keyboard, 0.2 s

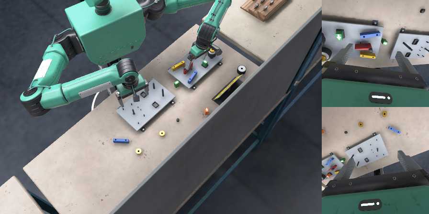R -185 1228 714, 0 100 0, -88 0 -48, 110. L 100 1381 1006, -23 97 -11, -70 -24 -67, 110. Camera 2420, -5 88 48, 100 6 0

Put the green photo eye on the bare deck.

L> a12 f1 s11 i1 e3 l1
